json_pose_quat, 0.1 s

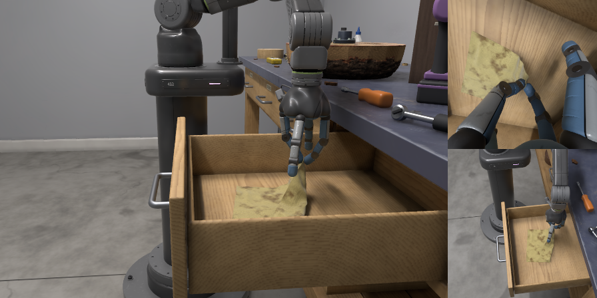R 526 256 699, 0 0 -100, 45 89 0, 0, tips 0 -2 147, 89 0 145, 2 12 148, -90 0 145. Camera 1273 22 953, -95 9 -30, 9 100 0
{"arm": {"position": [0.526, 0.256, 0.699], "rotation": [0.000, 0.232, 0.973, 0.000], "gripper": 0.000, "thumb": [0.000, -0.002, 0.147], "index": [0.089, 0.000, 0.145], "middle": [0.002, 0.012, 0.148], "ring": [-0.090, 0.000, 0.145]}}

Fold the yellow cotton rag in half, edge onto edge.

{"arm": {"position": [0.511, 0.224, 0.706], "rotation": [0.000, 0.308, 0.951, 0.000], "thumb": [0.000, 0.014, 0.137], "middle": [0.000, -0.012, 0.133], "ring": [-0.089, 0.000, 0.146]}}
